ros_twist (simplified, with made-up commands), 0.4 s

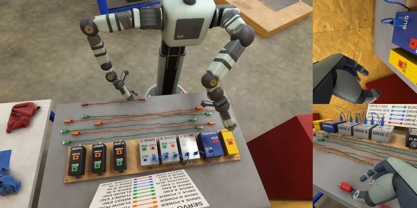R 306 -312 862, -4 72 -69, 100 5 -1, 12, tips 12 22 105, 13 57 105, 5 36 63, -8 34 56. L 622 143 1033, 5 66 -75, -100 7 0, 20, tips 12 -16 104, 12 -63 106, 5 -36 62, -8 -34 56. Base. Camera 880 -292 1778, -48 10 -87, 12 99 4

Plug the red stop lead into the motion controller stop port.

right_twist: {linear: {x: -0.002, y: -0.002, z: -0.014}, angular: {x: 0.06, y: 0.00, z: -0.07}}
right_gripper: {position: 0.012}
right_thumb: {thumb_x: 0.000, thumb_y: 0.000, thumb_z: 0.000}
right_index: {index_x: 0.000, index_y: 0.000, index_z: 0.000}
right_middle: {middle_x: 0.000, middle_y: 0.000, middle_z: 0.000}
right_ring: {ring_x: 0.000, ring_y: 0.000, ring_z: 0.000}
left_twist: {linear: {x: 0.000, y: 0.000, z: 0.000}, angular: {x: 0.00, y: 0.00, z: 0.00}}
left_gripper: {position: 0.021}
left_thumb: {thumb_x: 0.000, thumb_y: 0.000, thumb_z: 0.000}
left_index: {index_x: 0.000, index_y: 0.000, index_z: 0.000}
left_middle: {middle_x: 0.000, middle_y: 0.000, middle_z: 0.000}
left_ring: {ring_x: 0.000, ring_y: 0.000, ring_z: 0.000}
cmd_vel: {linear: {x: 0.000, y: 0.000}, angular: {z: 0.000}}
